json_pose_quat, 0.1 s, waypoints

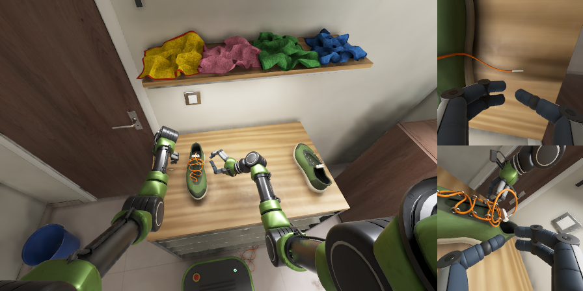R 604 -44 1011, 61 78 -13, 49 -25 84, 13, tips 0 -16 129, 12 14 131, -12 14 131. L 656 171 946, 6 -13 -99, 5 99 -13, 13, tips 0 16 130, 12 -14 131, -12 -14 131. Base. Camera 108 -11 1787, 59 -9 -80, -15 -99 0
{"right": {"position": [0.604, -0.044, 1.011], "rotation": [0.033, 0.437, 0.613, 0.658], "gripper": 0.013, "thumb": [0.000, -0.016, 0.129], "index": [0.012, 0.014, 0.131], "middle": [-0.012, 0.014, 0.131]}, "left": {"position": [0.656, 0.171, 0.946], "rotation": [0.033, 0.022, 0.997, -0.067], "gripper": 0.013, "thumb": [0.000, 0.016, 0.130], "index": [0.012, -0.014, 0.131], "middle": [-0.012, -0.014, 0.131]}, "base": [0.000, 0.000, 0.000]}

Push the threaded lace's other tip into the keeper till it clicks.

{"right": {"position": [0.604, -0.047, 1.006], "rotation": [-0.066, 0.578, 0.546, 0.603], "thumb": [0.000, -0.015, 0.129], "index": [0.012, 0.015, 0.130]}, "left": {"position": [0.657, 0.168, 0.931], "rotation": [0.005, 0.241, 0.970, -0.002], "thumb": [0.000, 0.016, 0.129], "middle": [-0.012, -0.013, 0.131]}}
